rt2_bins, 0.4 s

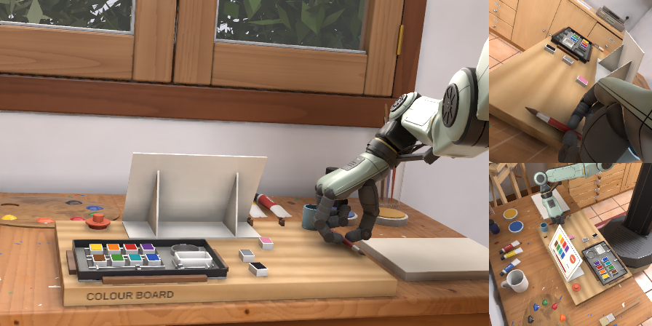R 614 -253 29, -6 3 -100, 41 91 0, 0, tips 23 43 128, 25 66 130, 8 52 81, -14 49 73. Base. Camera -205 642 397, 76 -62 -20, -61 -79 9

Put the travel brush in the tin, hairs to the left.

0 128 159 148 126 129 97 254 128 128 128 128 128 128 128 129 126 128 129 127 128 128 128
